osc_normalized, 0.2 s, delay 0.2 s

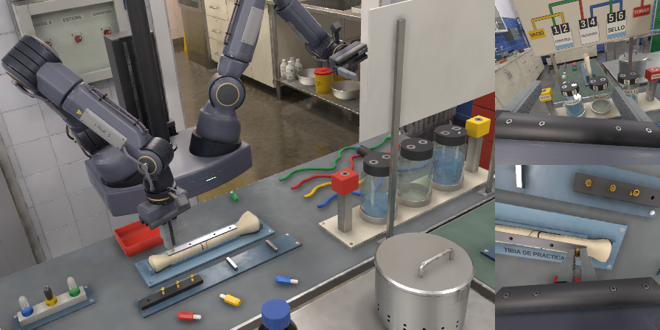R 420 -165 64, 0 -1 -100, 25 -97 1, 8. L 318 544 299, 100 -4 -8, -6 -96 -28, 110. Base. Camera 1340 -429 741, -78 41 -47, 51 86 -9

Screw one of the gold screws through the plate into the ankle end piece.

[-0.001, -0.001, -0.028, 0.000, 0.000, 0.000, 1.00, 0.000, 0.000, 0.000, 0.000, 0.000, 0.000, -1.00, 0.000, 0.000, 0.000]
